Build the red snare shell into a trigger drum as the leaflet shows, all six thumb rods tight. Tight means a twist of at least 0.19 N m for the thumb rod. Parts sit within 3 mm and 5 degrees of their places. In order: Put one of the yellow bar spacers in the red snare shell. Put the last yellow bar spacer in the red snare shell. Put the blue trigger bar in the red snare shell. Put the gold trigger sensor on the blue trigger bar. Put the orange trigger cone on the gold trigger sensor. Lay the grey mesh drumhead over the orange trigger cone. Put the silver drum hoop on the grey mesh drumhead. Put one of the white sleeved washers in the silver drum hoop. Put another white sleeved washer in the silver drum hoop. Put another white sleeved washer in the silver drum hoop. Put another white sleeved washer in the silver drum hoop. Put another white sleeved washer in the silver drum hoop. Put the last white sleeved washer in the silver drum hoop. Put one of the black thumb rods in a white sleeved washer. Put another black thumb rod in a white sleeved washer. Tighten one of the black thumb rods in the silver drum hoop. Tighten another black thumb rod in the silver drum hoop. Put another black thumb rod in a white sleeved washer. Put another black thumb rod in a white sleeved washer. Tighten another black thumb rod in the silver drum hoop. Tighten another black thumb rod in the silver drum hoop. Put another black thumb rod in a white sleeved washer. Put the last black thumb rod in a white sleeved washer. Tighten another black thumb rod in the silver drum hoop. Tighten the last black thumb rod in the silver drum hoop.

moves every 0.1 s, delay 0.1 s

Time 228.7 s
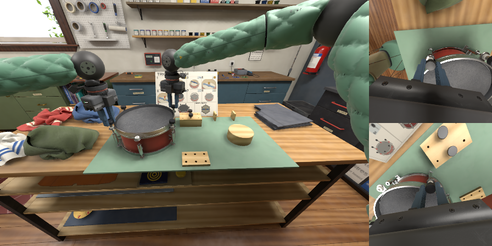C533 R486572400499600500588501452024e594486337 L423572361500600500535500594024e320528289 E501532

R501499498500532499500 L501498499501526500500
R501499498500508500500 L501498499501508500500
R502499498500482500500 L502498499500494500500
R502499499500463500500 L502498499500487500500
R502499499499453500500e505525516 L502499499500485500500e502497502
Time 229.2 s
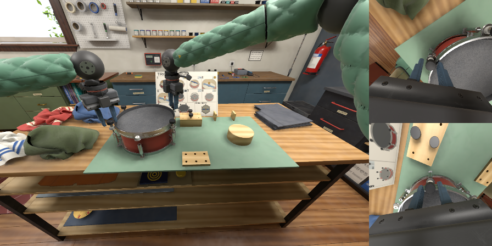C533 R486571400500600501565500424034e591481335 L423571361500600500565500576034e320529290 E501532

R501498499500452500500 L501499499500485500500
R500498498500452500500 L500498499500484500500
R500499499500452500500 L500498498500484500500
R501499499500452500500e503524513 L501498499500485500500
R501499499500455500466 L502499499500486500466
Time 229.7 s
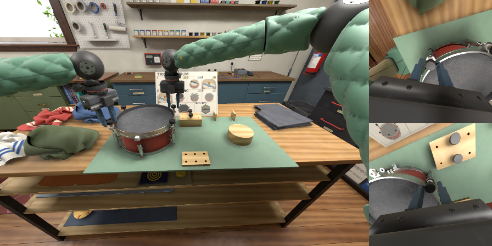C533 R486572400500600500600500500034e597492341 L422572361500600500541500591034e320528289 E501532

R501498499500470501500 L501498499500490500500
R501499499500487500500 L501498499500495501500
L501498499500498501500
hold
L501498499500500500500
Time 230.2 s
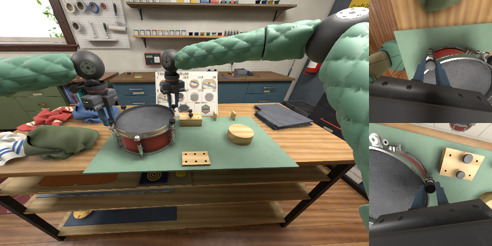C533 R486572400500600500590500543025e598497343 L423572361500600500527500596025e320527289 E501532

hold
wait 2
R501498499500517500500 L501498499500517500500e501501503
R501498499500534500500 L501498499500534500500
R501498499500541500500e488487496 L501498499500541500500
R502498499500541500500 L501498499500541500500e501505505
